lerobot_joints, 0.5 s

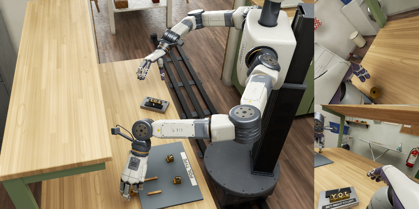R joints 68 31 -75 107 -123 35 -134, 526 92 103, -3 57 -82, 73 57 37, 96, tips 15 -12 123, 21 106 124, 4 106 125, -13 107 122, -28 104 102. L joints 108 77 -119 80 58 -75 88, 512 662 50, 0 0 -100, -21 -98 0, 54, tips 15 -12 124, 24 -81 126, 6 -81 125, -10 -40 66, -22 -39 60. Torso joints 585. Base. Camera 326 1281 1004, 11 -74 -66, -99 -15 0
{"right_j1.pos": 68.1, "right_j2.pos": 31.3, "right_j3.pos": -75.2, "right_j4.pos": 107.4, "right_j5.pos": -123.0, "right_j6.pos": 35.0, "right_j7.pos": -133.6, "right_grip.pos": 100, "right_thumb_x.pos": 14.9, "right_thumb_y.pos": -12.0, "right_thumb_z.pos": 123.1, "right_index_x.pos": 21.1, "right_index_y.pos": 105.7, "right_index_z.pos": 124.2, "right_middle_x.pos": 4.0, "right_middle_y.pos": 106.3, "right_middle_z.pos": 125.3, "right_ring_x.pos": -12.5, "right_ring_y.pos": 106.7, "right_ring_z.pos": 121.6, "right_little_x.pos": -28.1, "right_little_y.pos": 104.4, "right_little_z.pos": 102.2, "left_j1.pos": 107.9, "left_j2.pos": 77.1, "left_j3.pos": -119.4, "left_j4.pos": 80.3, "left_j5.pos": 58.3, "left_j6.pos": -75.1, "left_j7.pos": 88.3, "left_grip.pos": 56, "left_thumb_x.pos": 15.0, "left_thumb_y.pos": -12.1, "left_thumb_z.pos": 124.4, "left_index_x.pos": 23.9, "left_index_y.pos": -81.2, "left_index_z.pos": 125.7, "left_middle_x.pos": 6.5, "left_middle_y.pos": -81.3, "left_middle_z.pos": 125.5, "left_ring_x.pos": -9.8, "left_ring_y.pos": -40.5, "left_ring_z.pos": 66.2, "left_little_x.pos": -21.7, "left_little_y.pos": -39.0, "left_little_z.pos": 59.9, "t1.pos": 584.5, "forward.pos": 0.0, "left.pos": 0.0, "turn_left.pos": 0.0}

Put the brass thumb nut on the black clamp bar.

{"right_j1.pos": 68.1, "right_j2.pos": 31.3, "right_j3.pos": -75.2, "right_j4.pos": 107.4, "right_j5.pos": -123.0, "right_j6.pos": 35.0, "right_j7.pos": -133.6, "right_grip.pos": 100, "right_thumb_x.pos": 14.9, "right_thumb_y.pos": -12.0, "right_thumb_z.pos": 123.1, "right_index_x.pos": 21.1, "right_index_y.pos": 105.6, "right_index_z.pos": 124.3, "right_middle_x.pos": 3.9, "right_middle_y.pos": 106.3, "right_middle_z.pos": 125.3, "right_ring_x.pos": -12.6, "right_ring_y.pos": 106.7, "right_ring_z.pos": 121.6, "right_little_x.pos": -28.1, "right_little_y.pos": 104.3, "right_little_z.pos": 102.2, "left_j1.pos": 104.9, "left_j2.pos": 76.7, "left_j3.pos": -119.8, "left_j4.pos": 80.0, "left_j5.pos": 57.8, "left_j6.pos": -72.1, "left_j7.pos": 90.1, "left_grip.pos": 41, "left_thumb_x.pos": 15.0, "left_thumb_y.pos": -19.4, "left_thumb_z.pos": 124.5, "left_index_x.pos": 23.9, "left_index_y.pos": -71.6, "left_index_z.pos": 125.7, "left_middle_x.pos": 6.5, "left_middle_y.pos": -72.6, "left_middle_z.pos": 125.5, "left_ring_x.pos": -10.6, "left_ring_y.pos": -40.5, "left_ring_z.pos": 66.2, "left_little_x.pos": -20.7, "left_little_y.pos": -38.8, "left_little_z.pos": 59.4, "t1.pos": 584.5, "forward.pos": 0.0, "left.pos": -0.2, "turn_left.pos": 0.0}
